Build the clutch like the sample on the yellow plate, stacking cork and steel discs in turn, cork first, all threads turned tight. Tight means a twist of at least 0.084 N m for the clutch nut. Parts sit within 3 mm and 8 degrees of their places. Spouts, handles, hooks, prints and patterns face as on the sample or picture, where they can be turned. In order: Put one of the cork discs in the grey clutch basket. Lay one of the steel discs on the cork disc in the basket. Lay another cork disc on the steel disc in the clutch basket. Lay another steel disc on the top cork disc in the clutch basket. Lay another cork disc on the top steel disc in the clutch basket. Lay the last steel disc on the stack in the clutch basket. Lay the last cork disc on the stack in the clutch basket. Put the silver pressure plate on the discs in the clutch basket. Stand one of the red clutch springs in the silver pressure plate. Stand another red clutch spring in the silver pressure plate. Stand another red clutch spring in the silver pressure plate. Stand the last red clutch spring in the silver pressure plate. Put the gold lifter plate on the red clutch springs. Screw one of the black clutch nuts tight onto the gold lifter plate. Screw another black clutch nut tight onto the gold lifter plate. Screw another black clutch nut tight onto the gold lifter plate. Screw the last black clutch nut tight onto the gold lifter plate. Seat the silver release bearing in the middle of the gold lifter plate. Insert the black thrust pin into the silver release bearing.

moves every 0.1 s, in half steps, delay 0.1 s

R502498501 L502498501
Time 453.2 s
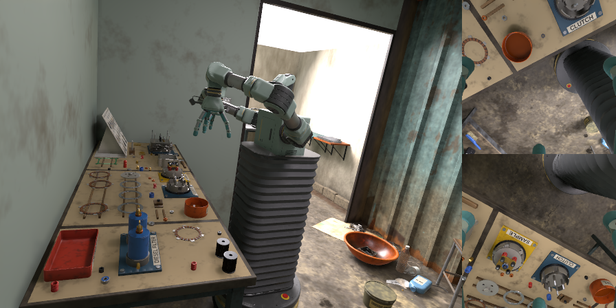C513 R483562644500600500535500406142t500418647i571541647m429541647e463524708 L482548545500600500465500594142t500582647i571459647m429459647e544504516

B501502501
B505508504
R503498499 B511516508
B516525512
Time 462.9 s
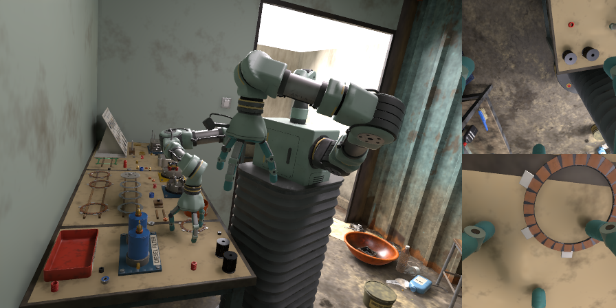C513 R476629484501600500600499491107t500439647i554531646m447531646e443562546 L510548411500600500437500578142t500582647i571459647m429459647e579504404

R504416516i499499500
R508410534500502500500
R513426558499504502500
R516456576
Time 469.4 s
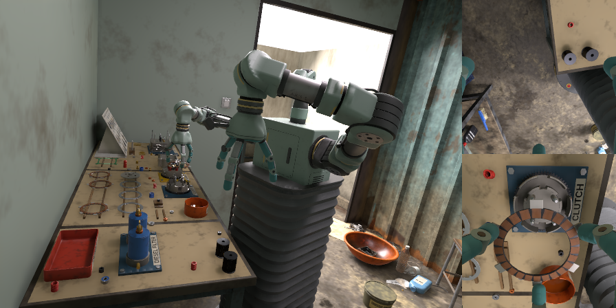C513 R449594574501600500598499482094t500444647i548527647m453527647e475545640 L510548412500600500437500578142t500582647i571459647m429459647e578504404

R503552523e522512515
R503546511500502500500e510510503
R502538504e503508499
R503524502e499506497
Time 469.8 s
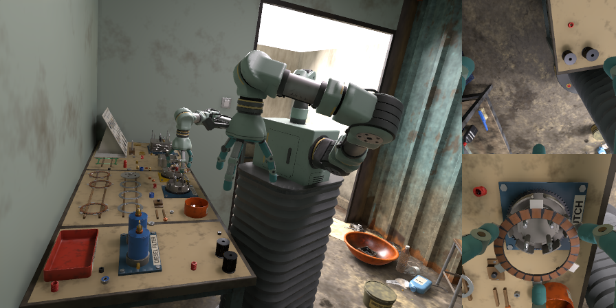C513 R449603578501600500598499481094t500444647i548527647m453527647e478547642 L510548412500600500437500578142t500582647i571459647m429459647e578505404

R503512499500500500500
hold
R503498499
hold
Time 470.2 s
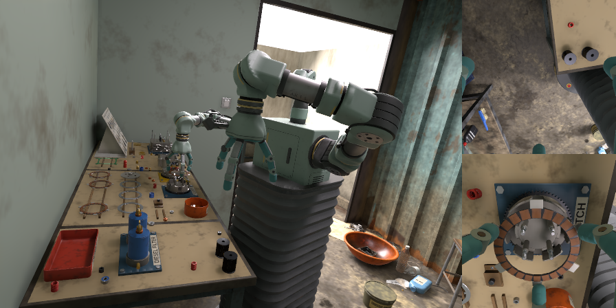C513 R449605578501600500598499481094t500444647i548527647m453527647e478547642 L510548412500600500437500578142t500582647i571459647m429459647e578504404

hold
R505502499
R506508497
R506520497500502500500
R504532498
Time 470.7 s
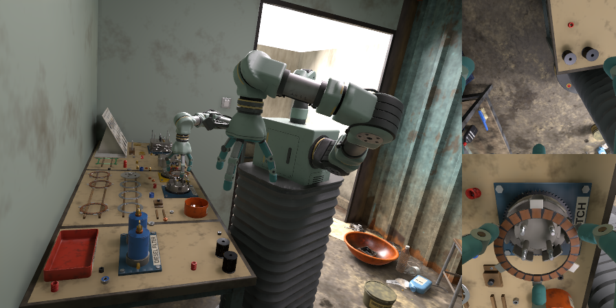C513 R449606578501600500598499481094t500444647i548527647m453527647e478547642 L510548412500600500437500578142t500582647i571459647m429459647e578504404

R503540499
R503542499
R503536499497500501500
R503528499
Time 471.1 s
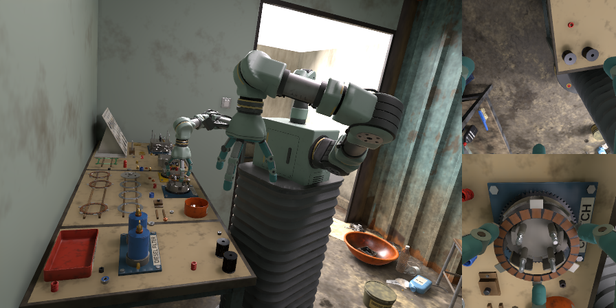C513 R449613577501600500598499481094t500444647i548527647m453527647e477548642 L510548412500600500437500578142t500582647i571459647m429459647e578504404

R504516500
hold
hold
R503498499
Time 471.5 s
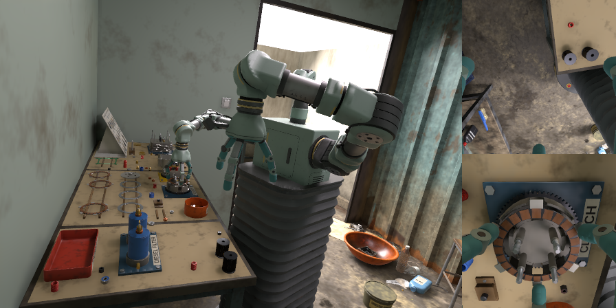C513 R449616577501600499598499481094t500444647i548527647m453527647e477548642 L510548412500600500437500578142t500582647i571459647m429459647e578504404

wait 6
R503498499
R503504499
R503508499
R503512499
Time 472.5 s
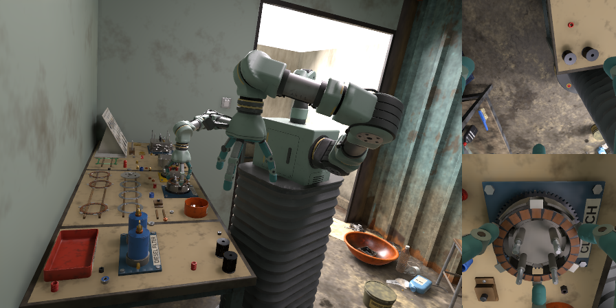C513 R449617577501600499598499481094t500444647i548527647m453527647e477548642 L510548412500600500437500578142t500582647i571459647m429459647e578504404

R503512499
R503512499
R503510499
R503510499
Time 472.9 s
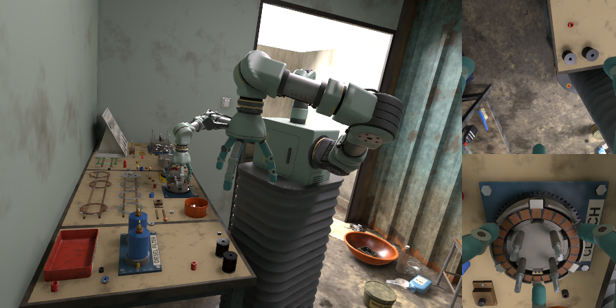C513 R449619577501600499598499481094t500444647i548527647m453527647e477548641 L510548412500600500437500578142t500582647i571459647m429459647e578504404

R504510500
R503512499
R503512499
R503512499
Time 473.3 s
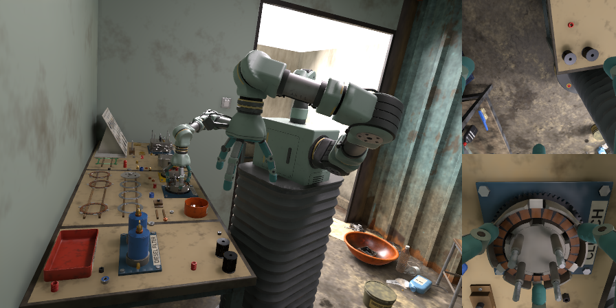C513 R449621577501600499598499481094t500444647i548527647m453527647e477548641 L510548412500600500437500578142t500582647i571459647m429459647e578504404

R504510500
R504510500
R504510500
R503510499
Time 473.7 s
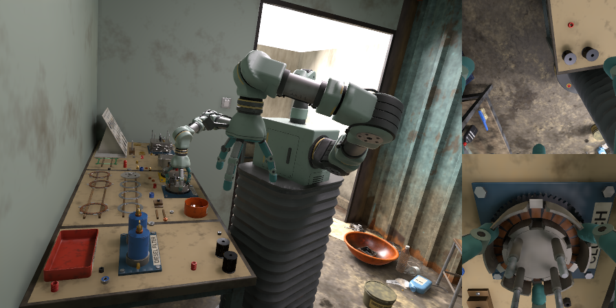C513 R449623577501600499598499481094t500444647i548527647m453527647e476548641 L510548412500600500437500578142t500582647i571459647m429459647e578504404

R503506499
R503496499
hold
hold
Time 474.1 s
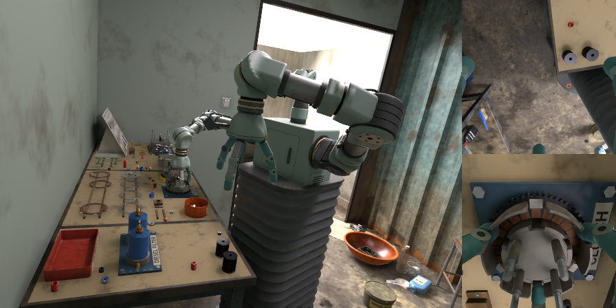C513 R449623577501600499598499481094t500444647i548526647m453527647e476548641 L510548412500600500437500578142t500582647i571459647m429459647e578504404

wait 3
Rt500515499i478489497m521488497
Rt500508500i487494499m513493499
Rt500500501i499500500m501500500
Rt500496500i504504500m495503500
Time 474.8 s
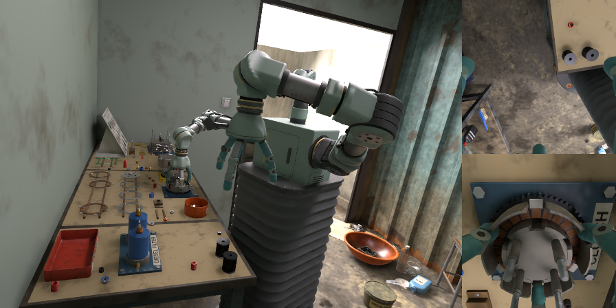C513 R449623577501600499598499481094t500443647i548526647m453527647e476548641 L510548412500600500437500578142t500582647i571459647m429459647e578504404

Rt500496500i505504500m494504500
Rt500495499i506505500
Rm498502500
Ri501501500
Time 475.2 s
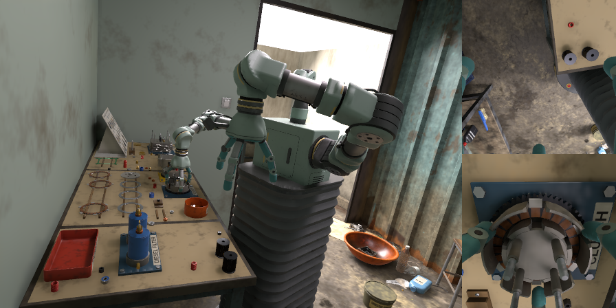C513 R450623577501600499598499481106t500439647i553530647m447530647e476548641 L510548412500600500437500578142t500582647i571459647m429459647e578504404

R502494501t500501500i499500500
R502484501i499499500
R503468499
R503446499
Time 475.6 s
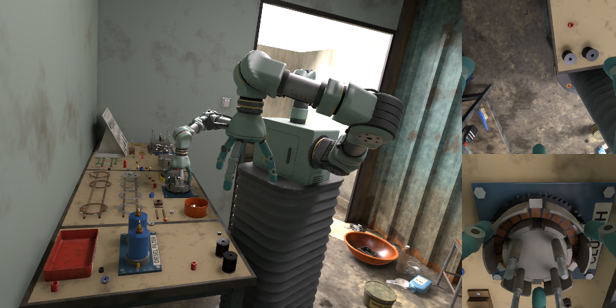C513 R449622577501600499598499481106t500439646i553530647m447531647e476548641 L510548412500600500437500578142t500582647i571459647m429459647e578504404

R504426500
R504412500
R503406499t500504500i496498500m504498500
R500404493502498501500
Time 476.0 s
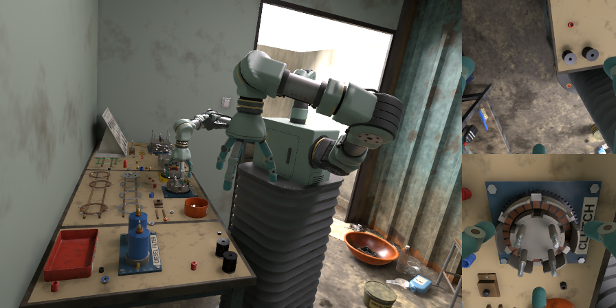C513 R449610577501600499598499481104t500440646i552530647m448530647e478547642 L510548412500600500437500578142t500582647i571459647m429459647e578504404

R491412479503496499500t500504500i496498500m504498500
R476428457503490499500i496498500m504498500
R459450431501484498500t500502500m503498500
R444478405500480500500t500502500
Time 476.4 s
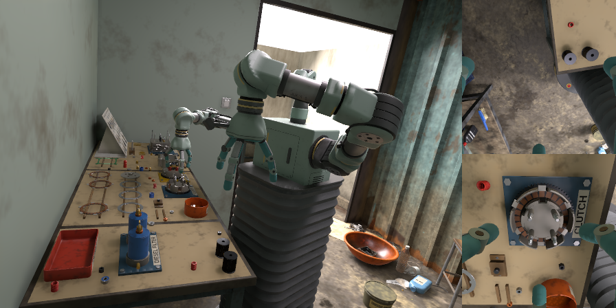C513 R446598572501600500599499484094t500444646i547527647m453528647e472545637 L510548412500600500437500578142t500582647i571459647m429459647e578504404

R434500391500476500500t500499500m500499500
R430520384500474500500t500502501i494497500m505497500e404486390
R430532381500474500500t500500501i499499500m501499500e412490385
R430542381500474500500t500504500i495497500m505497500
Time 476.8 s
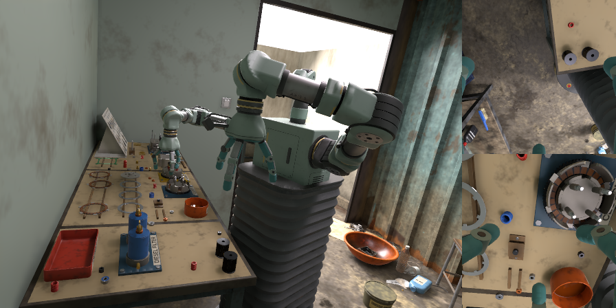C513 R435600555502600500600498498088t500446647i544526647m455526647e457543622 L510548412500600500437500578142t500582647i571459647m429459647e578504403

R430546384499474502500t500501500i502501500m499501500
R430550384499474502500
R431554387499474502500
R433558388499476502500
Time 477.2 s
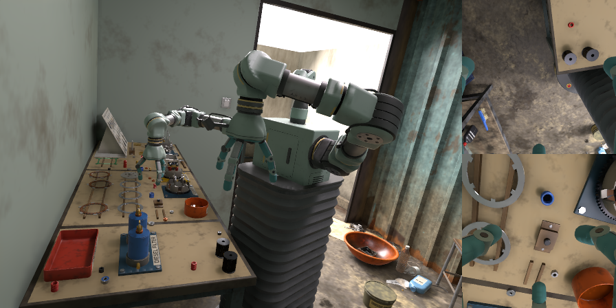C513 R424608537502600500599498512089t500447647i545526647m455526647e446544603 L510548412500600500437500578142t500582647i571459647m429459647e579504404

R438556395499476502500
R445550406499480502500
R456542424499482502500
R469530445499488502500
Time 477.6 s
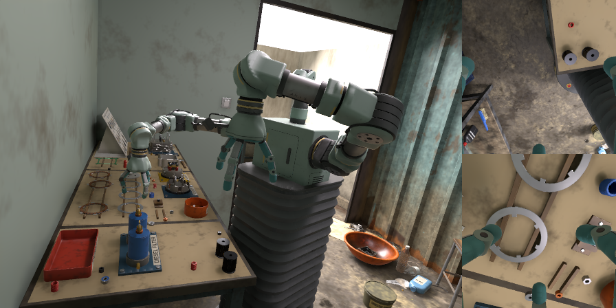C513 R414617521502600501597498523090t500447647i546526647m455526647e441548586 L510548412500600500437500578142t500582647i571459647m429459647e579504404

R480520466499492502500
hold
hold
R501498498
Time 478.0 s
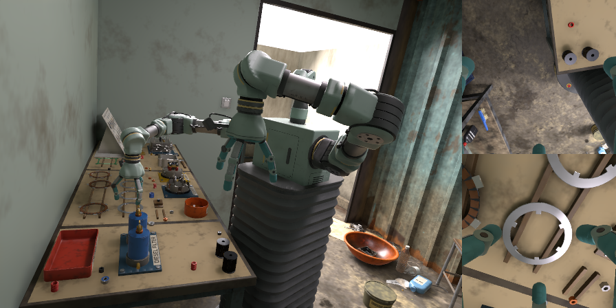C513 R412619517502600500596498527090t500447647i546526647m455526647e440549581 L510548412500600500437500578142t500582647i571459647m429459647e579504404

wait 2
R503504499
R503514499502504501500
R502532501502506501500
R502544501500508500500
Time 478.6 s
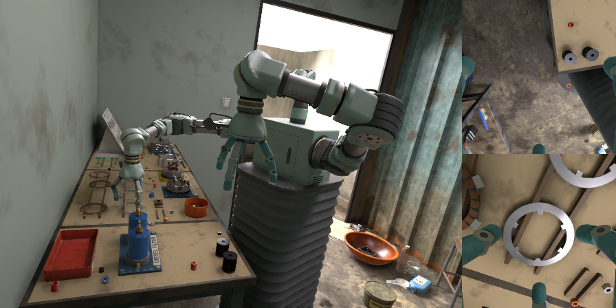C513 R412622517501600501597498525090t500447647i546526647m455526647e440550580 L510548412500600500437500578142t500582647i571459647m429459647e579504404

R502546501500506500500
R502536501
R502522501
R503510502500502500500
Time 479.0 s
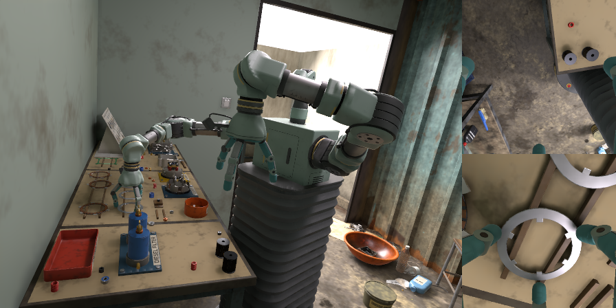C513 R411628517502600501597498523090t500447647i546526647m455526647e440554579 L510548412500600500437500578142t500582647i571459647m429459647e579504404

hold
Ri496498500m503498500
Rm504497500
Ri495498500
Rm504497500
R502502501i495498500m504497500
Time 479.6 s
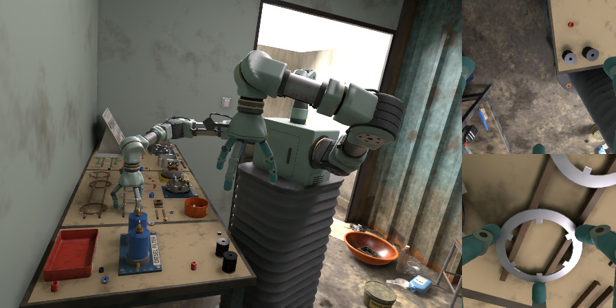C513 R412628517502600501597498522086t500446647i543525646m457525646e440554579 L510548412500600500437500578142t500582647i571459647m429459647e579504404

Ri495498500m504497500
Rm504498500
Ri499500500m504498500
Rm504498500
hold
Rt500504500i495497500m504497500
Rt500506499i491495499m508495499
Rt500507499m509495499
Rt500507499i489494499m510494499
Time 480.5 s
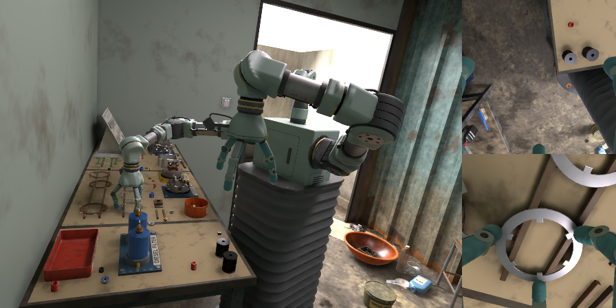C513 R412628517502600501597498522084t500448647i543525646m459524646e440554579 L510548412500600500437500578142t500582647i571459647m429459647e579504404

Rt500506500i488493499m511493499
Rt500505500i487493498m513493498
Rt500505500i485493498m514493498
Rt500506500i484492498m515492498
Rt500507499i483492497m516492497
R501500503t500508499i482491497m517491497
R501494503t500509499i481490497m519490496
R501480503t500510499i479489496m520490496
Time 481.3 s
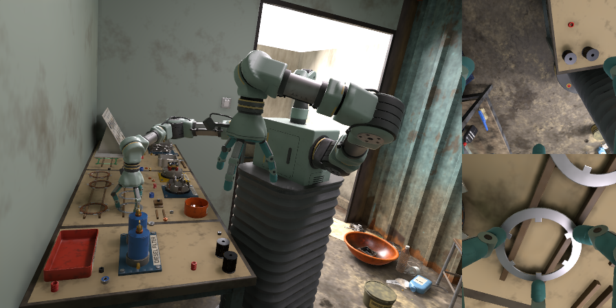C513 R412628517502600501597498522080t500452646i543524646m459523646e440554579 L510548412500600500437500578142t500582647i571459647m429459647e579504404

R501456503t500511499i478489496m521489496
R504430505
R515406518500504500500
R528392536500508500500
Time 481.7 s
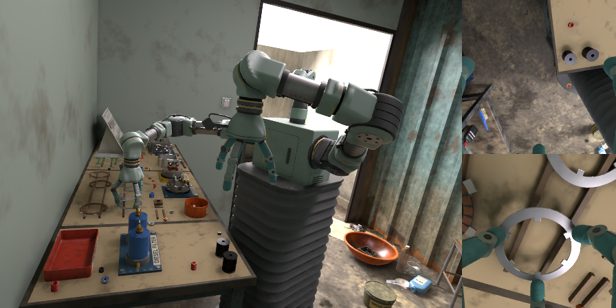C513 R412620517502600501598498522080t500451646i543523647m458522647e440550581 L510548412500600500437500578142t500582647i571459647m429459647e579504404

R541390558500512500500
R552396578500516500500
R560410592500518500500
R566420602500520500500
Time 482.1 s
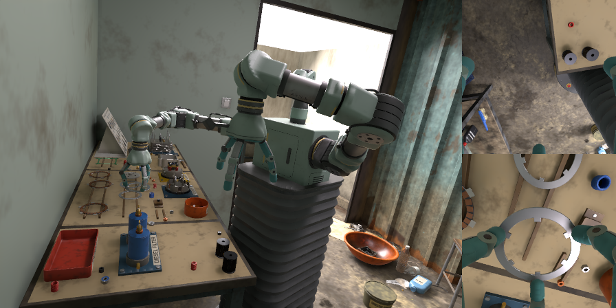C513 R417606526501600500599499516080t500451646i543523647m458522647e442544590 L510548412500600500437500578142t500582647i571459647m429459647e579504404

R569430609500520500500
R572438612500522500500
R575448614501522498500
R577458615501524498500
